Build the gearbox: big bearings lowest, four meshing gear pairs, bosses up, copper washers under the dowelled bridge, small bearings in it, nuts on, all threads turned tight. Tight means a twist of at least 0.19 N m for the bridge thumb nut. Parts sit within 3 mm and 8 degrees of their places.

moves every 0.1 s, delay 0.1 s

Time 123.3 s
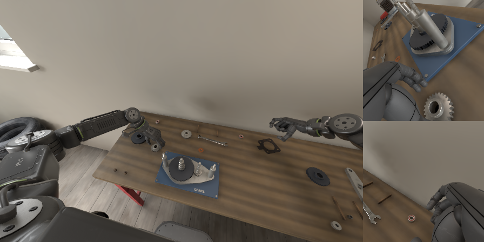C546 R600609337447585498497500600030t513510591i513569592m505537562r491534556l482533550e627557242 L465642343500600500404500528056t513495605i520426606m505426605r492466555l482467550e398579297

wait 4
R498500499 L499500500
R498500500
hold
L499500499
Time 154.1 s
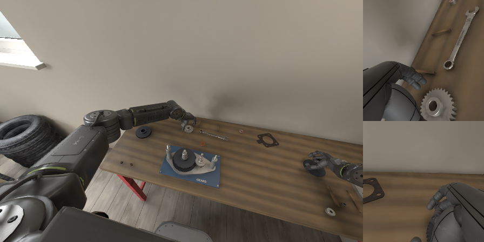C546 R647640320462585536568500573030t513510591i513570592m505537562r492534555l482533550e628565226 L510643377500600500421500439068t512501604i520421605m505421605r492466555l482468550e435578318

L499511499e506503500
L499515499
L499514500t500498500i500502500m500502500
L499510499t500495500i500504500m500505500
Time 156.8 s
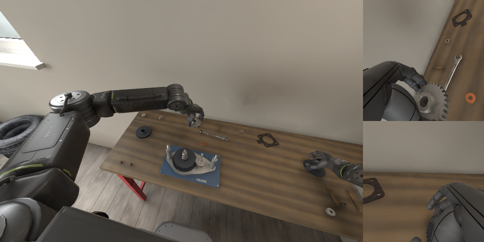C546 R647639320462585536568500573030t513510591i513570592m505537562r492534555l482533550e628565226 L516607350500600500423500437051t512493605i520429605m505428605r492466548l482466543e424561319

L512504430r500499499l500499500e509506502
L512510431499499500500e515508504
L511516440
L507523457
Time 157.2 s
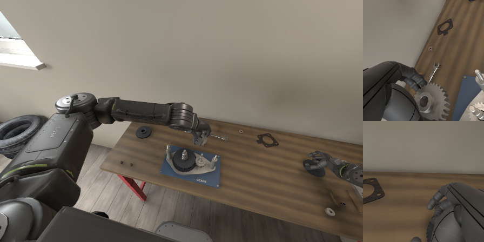C546 R647640321462585536568500573030t513510591i513570592m505537562r492534555l482533550e628565226 L520610327500600500424500435051t512493605i520429605m505428605r492465547l482466543e426563319

L503523475r499499499
L500516489
L499507496
hold
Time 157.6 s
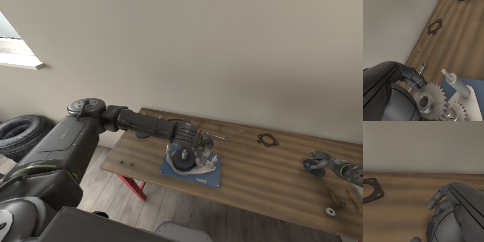C546 R647639321462585536568500573030t513510591i513570592m505537562r492534555l482533550e628565226 L522616318500600500424499435051t512493605i520429605m505428605r491464547l482465543e429568319

hold
hold
L499501499
L498505499
L498513499
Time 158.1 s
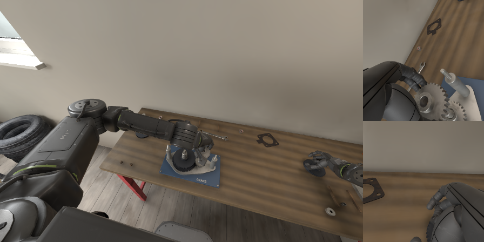C546 R647639321462585536568500573030t513510591i513570592m505537562r492534555l482533550e628565226 L522617318500600499424499436051t512493605i520429605m505428605r491464547l482465543e429568319

L498521499
L499528499
L499531499
L499528499e501514496
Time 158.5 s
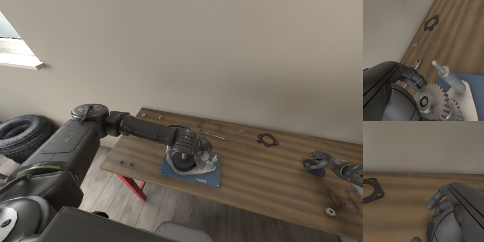C546 R647639321462585536568500573030t513510591i513570592m505537562r492534555l482533550e628565226 L522624318499600499424499436051t512493605i520429605m505428605r491464547l482465543e429572318

L498523499e501511496
L499514499e501506498
L499507499e501504499
Le501501500
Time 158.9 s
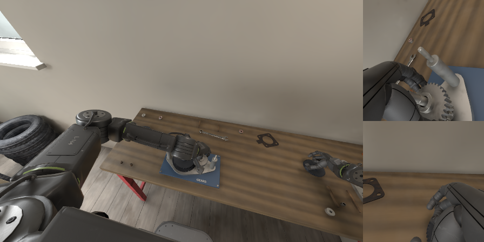C546 R647640321462585536568500573030t513510591i513570592m505537562r492534555l482533550e628565226 L522632318499600499424499436051t512493605i520429605m505429605r491464547l482465543e430577317

hold
hold
R507497497 Lt501486499i499507500m500507499
R517496494 L499496499t500495500i500502500m500502500
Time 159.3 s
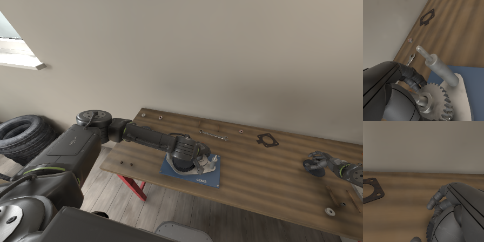C546 R647640321462585536568500573030t513510591i513570592m505537562r492534555l482533550e628565226 L522633318500600499424499436051t512493605i520429605m505429605r491464547l482465543e430577317

R531498490 L499489499t500501500i500499500m500499500
R538502488 L499480499t500501500i500499500m500499500
R531511490 L497465500500499499500t500502500i500498500m500498500
R519517493 L493455503t500504500i500495500m500496500r500500501l500500501
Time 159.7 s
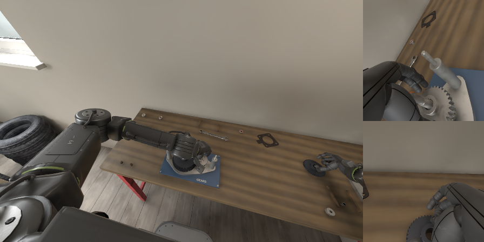C546 R657640318461585535568500573030t513510591i513570592m505537562r492534555l482533550e628567226 L522629318500600499424499436054t512494605i520428605m505427605r491464547l482465543e430576317

R506515496 L479458515498497497500t500505500i500494500m500495500r500501503e474472499
R501508498 L463470526496495496500m500496500r500501506l500501504
L450483535494493494500r500500504l500501503
L445490539492492493500r500500502l501502503
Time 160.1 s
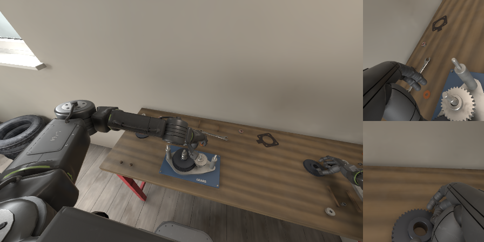C546 R660644317461585535568500573030t513510591i513570592m505537562r492534555l482533550e626572228 L514616324503600497426500432064t512499605i520422605m505422605r491465551l482466546e422568317

L444495540492492492500r500500502l501501503
L444497541492491492500
L444498540493491492500
L444499540493490491500r500500502l500500501e466489472
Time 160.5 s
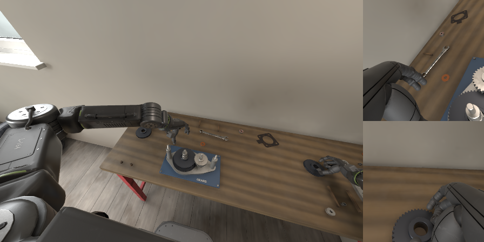C546 R661644317462585536568500573030t513510591i513570592m505537562r492534555l482533550e627572228 L497614337513598488433500426065t512499605i520422605m505422605r491465553l482467549e404564307

L444501540493490490500l500500501
L444503540493490490500
L444507540493490490500r500501501
L445510539493490490500
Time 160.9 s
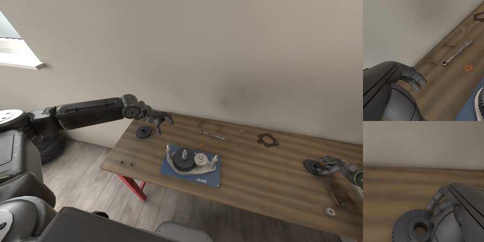C546 R661644317462585536568500573030t513510591i513570592m505537562r492534555l482533550e627572228 L478615350526595482442500419065t512499605i520422605m505422605r491465555l482467550e393561298

L447516538494491490500
L449523536495491490500
L455534531495492491500
L462542526496492492500
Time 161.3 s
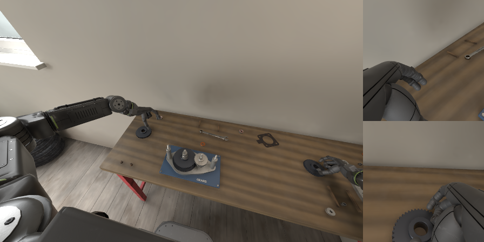C546 R661644317462585535568500573030t513510591i513570592m505537562r492534555l482533550e627572228 L461620363539590478451500413065t512499605i520422605m505422605r491466556l482467550e390563294

L475543517497494494500
L486538509498495495500
L494525502
hold
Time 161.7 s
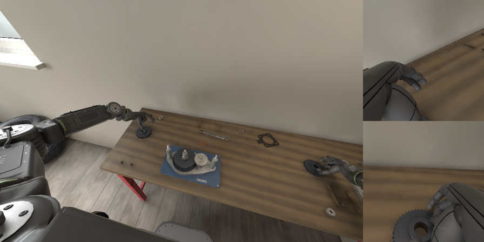C546 R661644317462585535568500573030t513510591i513570592m505537562r492534555l482533550e627572228 L453634369547585478457500410065t512499605i520422605m505422605r491466556l482467550e393571295

hold
hold
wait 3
R500499500 L501499500
hold
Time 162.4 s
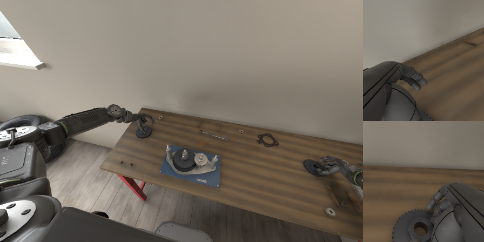C546 R661644317462585535568500573030t513510591i513570592m505537562r492534555l482533550e627572228 L453636369548585478458500409065t512499605i520422605m505422605r491466556l482467550e393572295

hold
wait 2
Li499500500m500501500
Lt500503500i498497500m499511498
Lt500507500i495493500m499530485
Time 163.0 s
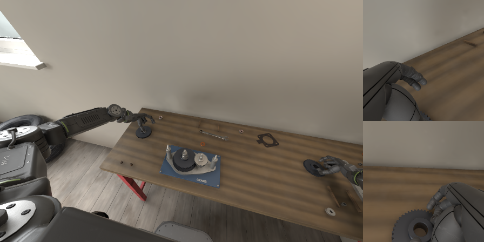C546 R661644317462585535568500573030t513510591i513570592m505537562r492534555l482533550e627573229 L453636369548585478458500409065t512499605i520422605m505422605r491466556l482467550e393573295

Lt500509499i494491499m499536469
Lt501508498i495493498m500529465
Lt500505499i498497499m501513475
Li498499499m501504490
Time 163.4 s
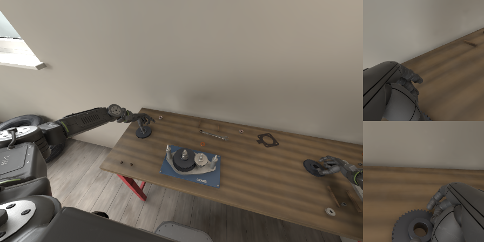C546 R661644317462585535568500573030t513510591i513570592m505537562r492534555l482533550e627573229 L453636369548585478458500409059t512508604i514412604m504460577r491466556l482467550e393573295

Lt500501500i499498499m501501494
Lm500500496
Lm500500496
hold
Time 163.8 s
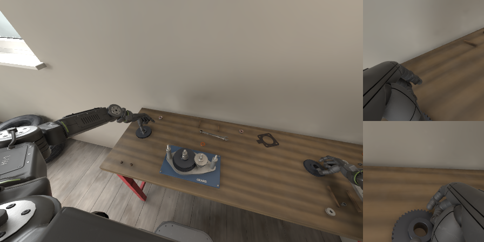C546 R661644317462585535568500573030t513510591i513570592m505537562r492534555l482533550e627573229 L453636369548585478458500409059t513511603i513414605m505464564r491466556l482467550e393573295

R500502499
R500507498
R500512498
R499514498
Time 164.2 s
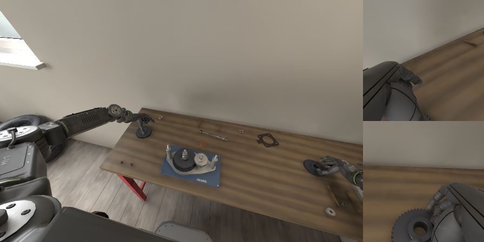C546 R661646317462585535568500573030t513510591i513570592m505537562r492534555l482533550e627573229 L453636369548585478458500409059t513511603i513414605m505464562r491466556l482467550e393573295

R500512499t500505500i500495500
R499508499
R500504499
R499502499t501503500i501495500
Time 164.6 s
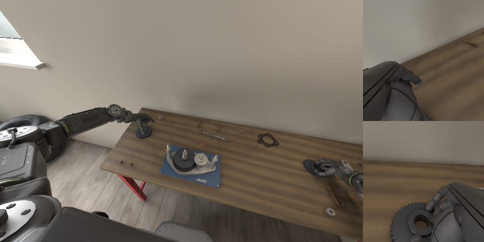C546 R661649317462585536568500573025t513514591i513566591m505537562r492534555l482533550e625576230 L453636369548585478458500409059t513511603i513414605m505464562r491466556l482467550e393573295

Rt500498500i501495500
Ri501495500
Rt499498500i499500500
Rt500508498i501492497m500500499r500500499l500500499
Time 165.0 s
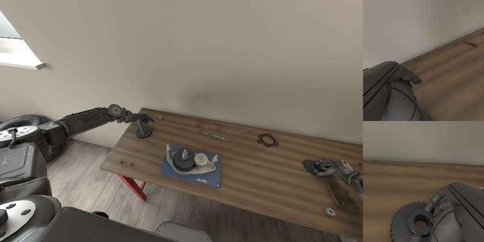C546 R661650317462585536568500573023t514514590i514561591m505537562r492534555l482533550e625577231 L453636370548585478458500409059t513511603i513414605m505464562r491466556l482467550e393573295

Rt501518495i503485493m500500497r500500497l500500498
Rt502524492i504479489
R499499499t502522493i504480490m500500497l501500498 L499499499t500497501i500503501
R499491499t501523492i502477488m500500497r500500498l501501498 L492500500t500492501i500508496
R498480499501499500500i499477487r500500498 L484502501t500490498i500512491
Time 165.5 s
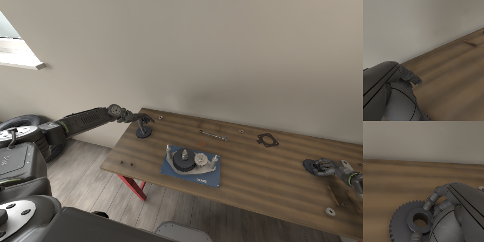C546 R661650317461585535568501573019t515517590i520561592m505537559r492534553l482533548e625577231 L453636370548585478458500409058t513510603i513415605m505464562r491466556l482467550e393573295

R487465501501494500500t502522492m500500497r500500498l500500498 L474509503t500489493i500510488
R471455502501489500500 L469515503t500489487i500506490
R454453502501484500500t506523490m500500497r500500498l500500498 L474520503t500492490i500503494e506509502
R442458503501482500500 L484521501i500502497
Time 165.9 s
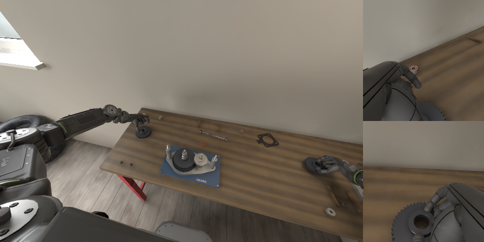C546 R657641317460585533564500577019t512516591i514561592m505537556r492534550l482533546e627570226 L446638370547585478458500409037t513496598i513429594m505464562r491466556l482467550e392574294

R436465505500480500500 L494516500t500499500i500501499
R433472505500479500500m500501498r500501498l500501499 Lt500495500i501506499m500500499r500500498l500500499
R431476505500478500500 Lt500499499i500500499m500499500r501500500l501500500
R429478506500477500500 Lt500499498i500499500m500500501r501500500
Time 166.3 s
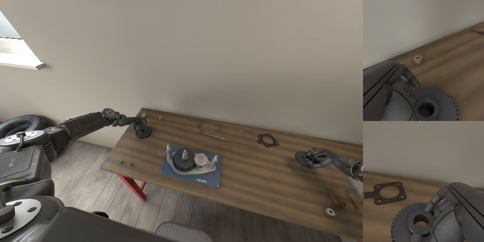C546 R637630318454585524546500589020t514516592i514561592m505537554r492534549l482534544e629563221 L442644371548585478458500409031t513491593i513432591m505464562r491466555l482467550e395577295

R428480506500476501500 Lm500500501r500500501l500500501
R428481506500476501500
R428482506501475501500i505478488r499501499l500501499e500502517
R428483506501475500500
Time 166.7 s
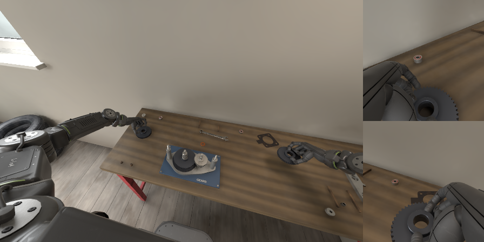C546 R614624320449585511521500598020t514516592i514561592m505538552r492535548l482534543e629563222 L442644371548585478458500409030t513490591i513431591m505463563r492466556l482467550e395577295

R428484506501475500500 L499499499
R427485506500476500500
R427486506500477500500
R427487506500477500500
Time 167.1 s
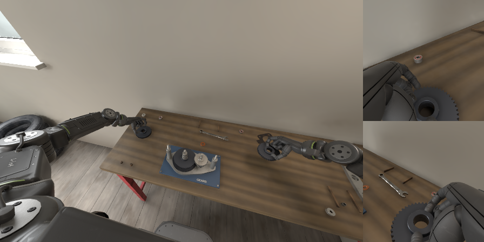C546 R590619321448585497493500600020t514516592i514561592m505538552r491536547l482535543e628564229 L442644371548585478458500409030t513490591i513431591m505463563r492466556l482467550e395577294

R427487506500478501500
R428488506500479501500e487510546
R428488506500480500500e485508547
R430489505500482500500e482507548
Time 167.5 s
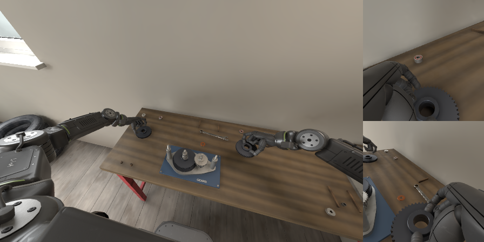C546 R565615323451585483468500595020t514516592i514561592m505538552r491536547l482535543e626568241 L442644371547585478458500409030t513490591i513431591m505463563r492466556l482467550e395577294

R439491503501485500500e482505542
R452492502501489501500
R472495501
R487496500500497500500
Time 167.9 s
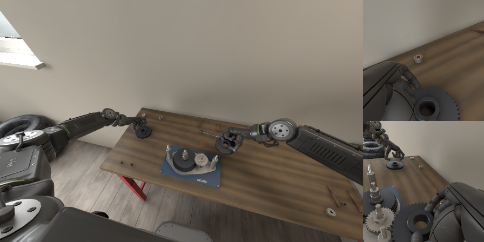C546 R544613324455585474450500587020t514517592i514561592m505538552r491536547l482535543e620570255 L442644371548585478458500409030t513490591i513431591m505463563r492466556l482467550e395577294

hold
hold
hold
hold
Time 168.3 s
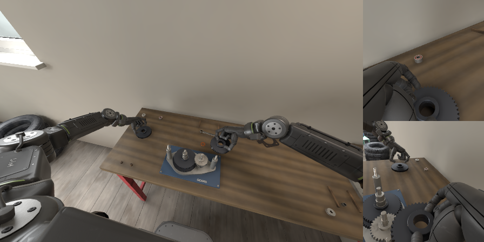C546 R541612325455585473448500585020t514517592i514561592m505538552r491536547l482535543e619570258 L442644371548585478458500409030t513490591i513431591m505463563r492466556l482467550e395577294

hold
hold
R501499498
hold
R501499498
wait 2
L500505499
L500511499
L500515499
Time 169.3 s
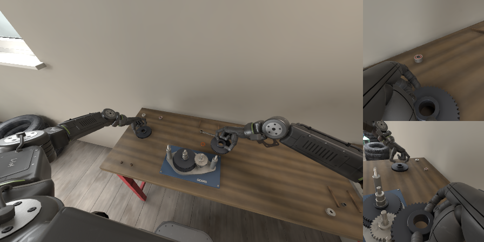C546 R541612325455585473448500585020t514517592i514561592m505538552r491536547l482535543e619570258 L442645371548585478458500409030t513490591i513431591m505463563r492466556l482467550e395577294

L500514499t500499499i500503500
L500510499t500497499i500505500
L501505499t500497499
Lt500495500i500505500
